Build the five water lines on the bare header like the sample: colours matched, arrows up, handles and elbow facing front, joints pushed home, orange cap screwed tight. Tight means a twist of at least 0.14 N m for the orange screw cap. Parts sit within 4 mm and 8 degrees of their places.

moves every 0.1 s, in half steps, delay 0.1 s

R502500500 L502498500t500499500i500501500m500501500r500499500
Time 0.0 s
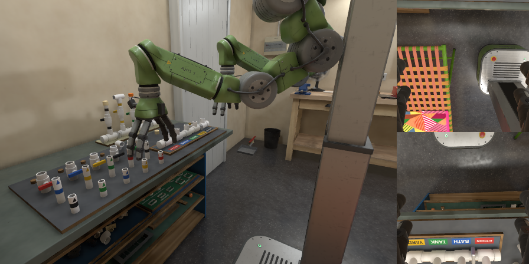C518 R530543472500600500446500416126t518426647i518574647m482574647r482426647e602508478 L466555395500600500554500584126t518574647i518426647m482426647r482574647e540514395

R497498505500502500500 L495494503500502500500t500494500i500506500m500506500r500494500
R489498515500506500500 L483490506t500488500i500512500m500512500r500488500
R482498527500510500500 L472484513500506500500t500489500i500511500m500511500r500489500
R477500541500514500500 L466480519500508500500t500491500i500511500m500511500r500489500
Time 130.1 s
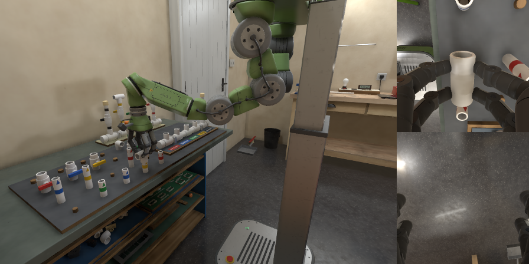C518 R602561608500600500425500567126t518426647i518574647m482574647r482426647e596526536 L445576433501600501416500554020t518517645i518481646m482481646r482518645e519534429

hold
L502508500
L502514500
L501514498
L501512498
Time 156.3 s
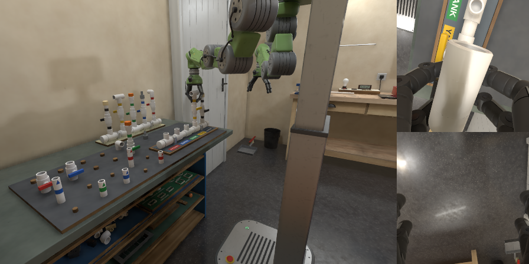C518 R603540608500600501425500567126t518426647i518574647m482574647r482426647e596504536 L493547557501600491405503530016t519513645i518481644m482493643r482507643e519488490

Lt500502500i500499501m500498499r500502499
Lt500502501i500498502m500497500r500503500
Lt500504501i500498502m500497500r500503500
Lt500511502i500491502m500487502r500513502
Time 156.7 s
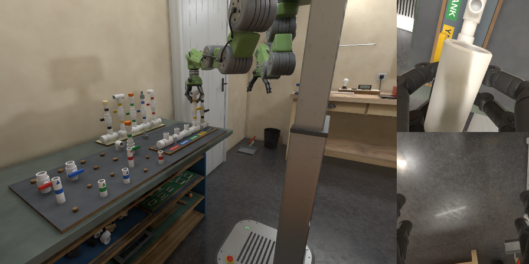C518 R603540608500600500425500567126t518426647i518574647m482574647r482426647e596504536 L493549557501600491405504530024t519517645i518477644m482491643r482509643e519488490

Lt500517501i500484502m500480503r500520503
Lt500517501i500484502m500482503r500518503
Lt500507500i500493501
Lt500499500i500501500m500495501r500505501
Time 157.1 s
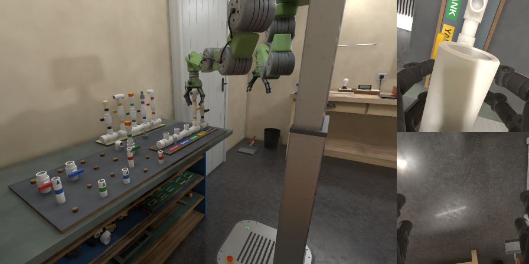C518 R602540609500600500425500567126t518426647i518574647m482574647r482426647e596504536 L493551557502600491405504529056t519534647i518462647m482472646r482528646e519490489

Li500505500m500497500r500503500
L498490492i500505500
L494474485i500504500
L489464466
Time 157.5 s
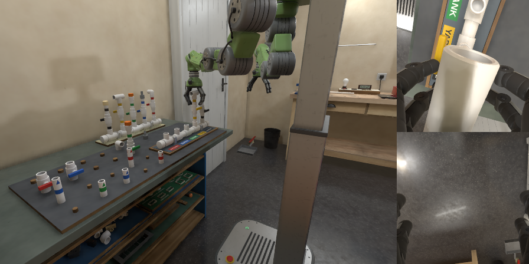C518 R602540608500600500425500567126t518426647i518574647m482574647r482426647e596504536 L493550556502600492405504529050t519532647i518466647m482469646r482531647e519490489

L485464442
L481472424
L478478423
L480484431
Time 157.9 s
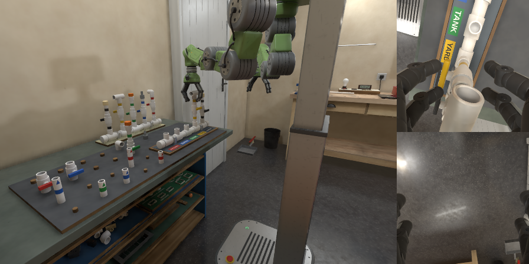C518 R602540608500600500425500567126t518426647i518574647m482574647r482426647e596504536 L490544547501600493405503530048t519532647i518468647m482468646r482532646e519490480

L484488446
L489492464
L496496483
hold
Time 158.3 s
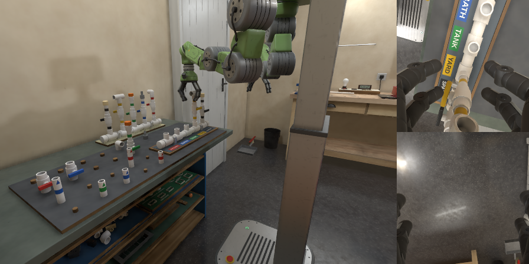C518 R602540608500600500425500567126t518426647i518574647m482574647r482426647e596504536 L487541535502600492405504530048t519532647i518468647m482468646r482532646e520491472

hold
hold
L476502477t500498500i500503500m500502500r500498500
L448506458502500501500t500493498i500510498m500509498r500491498
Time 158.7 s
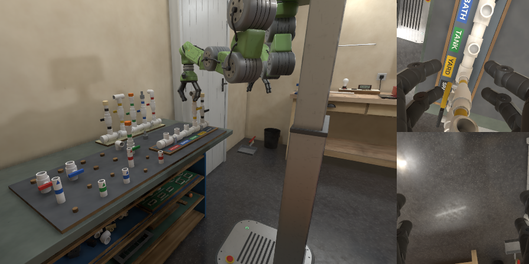C518 R602540608500600500425500567126t518426647i518574647m482574647r482426647e596504536 L487541535502600492405504529048t519532647i518468647m482468646r482532646e520491472

L425510441t500498500i500504500m500503500r500497500
L412512432502500501500t500501500i500499500m500499500r500501500
L407512427502500501500m500496501
L407510427504500501500
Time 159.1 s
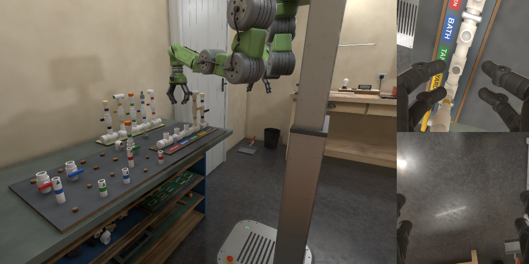C518 R602540608500600500425500567126t518426647i518574647m482574647r482426647e596504536 L470543523501600493405503530041t519529646i518472646m482472646r482528646e515494466

L409510428
L409512428502500501500
L407510427503500503500
L407512427505500503500
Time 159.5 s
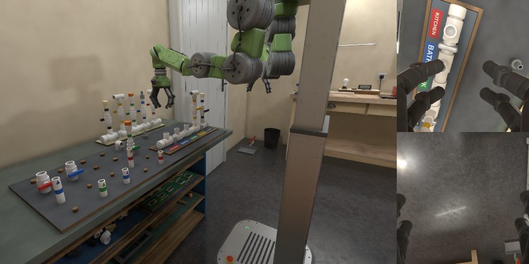C518 R602540608500600500425500567126t518426647i518574647m482574647r482426647e596504536 L451546509501600496405503530043t519530646i518470646m482470646r482530646e507497460

L407510427
L409510428502500501500
L410510430503500503500
L415510433503500503500
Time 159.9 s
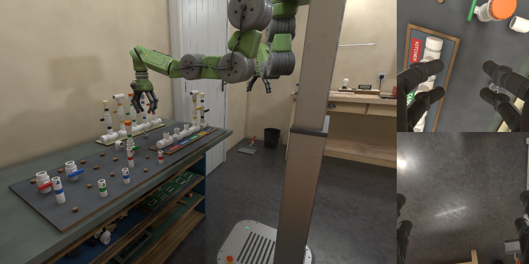C518 R602540608500600500425500567126t518426647i518574647m482574647r482426647e597504536 L432548494501600498405502530043t519530646i518470646m482470646r482530646e497498456

L428508444
L445504456502500501500
L471502476
L492500492
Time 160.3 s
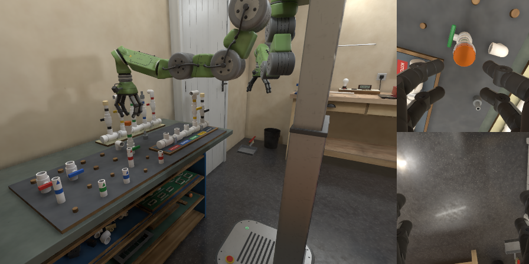C518 R602540608500600500425500567126t518426647i518574647m482574647r482426647e597504536 L418550483501600500405501530043t519530646i518470646m482470646r482530646e488497452

hold
hold
hold
hold
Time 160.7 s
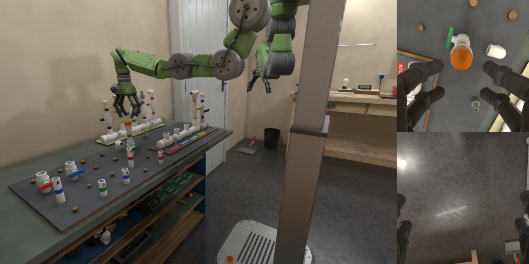C518 R602540608500600500425500567126t518426647i518574647m482574647r482426647e597504536 L417550483500600500405500530043t519530646i518470646m482470646r482530646e487497452

hold
L502500500
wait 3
L503498497
L505502497
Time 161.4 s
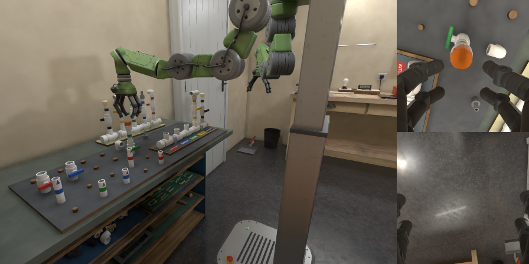C518 R602540608500600500425500567126t518426647i518574647m482574647r482426647e597504536 L417550483500600500405500530043t519530646i518470646m482470646r482530646e487497452

L505520497
L503542497
L501564498
L500578498500498502500
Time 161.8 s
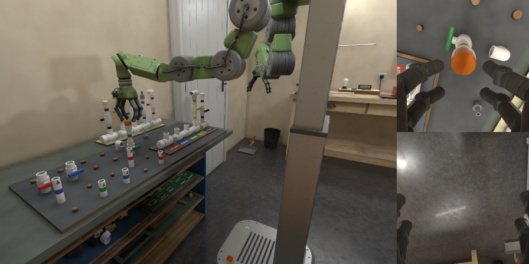C518 R602540608500600500425500567126t518426647i518574647m482574647r482426647e596504536 L418556483500600500405500530043t519530646i518470646m482470646r482530646e488500452

L501580498
L501574498
L501560498
L501546498
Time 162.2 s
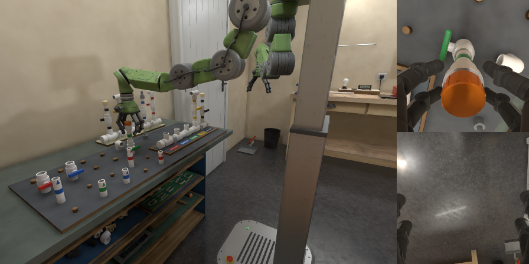C518 R602540608500600500425500567126t518426647i518574647m482574647r482426647e596504536 L418572483500600500404500529043t519530646i518470646m482470646r482530646e488506451

L501526498
hold
hold
hold
Lt500498500i500502500m500502500r500498500
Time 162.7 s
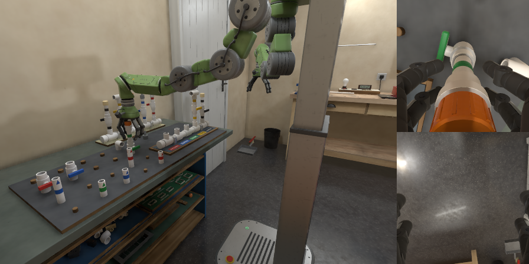C518 R602540608500600500425500567126t518426647i518574647m482574647r482426647e597504536 L418577483500600500404500529043t519530646i518470646m482470646r482530646e488509451

L501496498t500492500i500508500m500508500r500493500
L501498498t500489500i500512500m500512500r500489500
L501500498t500489500i500512500m500512500r500489500
Lt500489500i500511500m500512500r500489500
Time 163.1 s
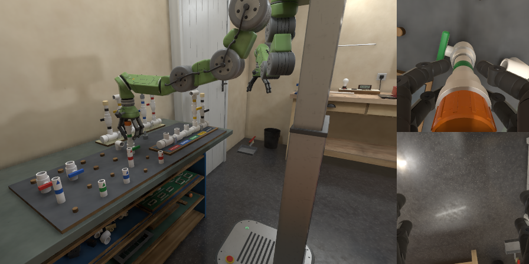C518 R602540608500600500425500567126t518426647i518574647m482574647r482426647e596504536 L418577483500600500404500529026t519521646i518479647m482478647r482522646e488509451

L502500500t500498499i500503499m500503499r500497499
Lt500496498i500508497m500506497r500494498
Lt500492496i500513494m500509495r500491496
Lm500509496
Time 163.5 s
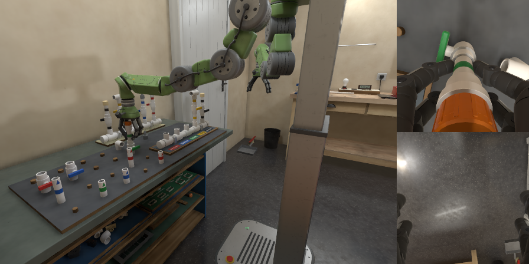C518 R602540608500600500425500567126t518426647i518574647m482574647r482426647e596504536 L418577483500600500404500529017t519517646i518484646m482487645r482514645e488509451

Lt500491497i500512496m500507498r500493498
L501498498m500503500r500497499
L501496498
L501484498
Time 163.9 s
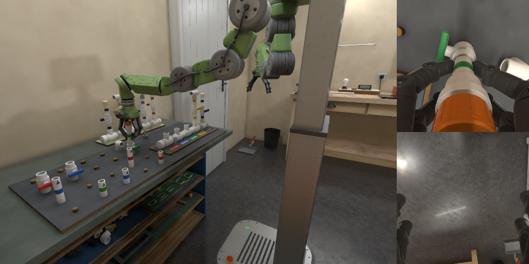C518 R602540608500600500425500567126t518426647i518574647m482574647r482426647e596504536 L418577483500600500404500529016t519516646i518484646m482494643r482507643e488509451

L500472494
L495466474
L489468449
L482470420
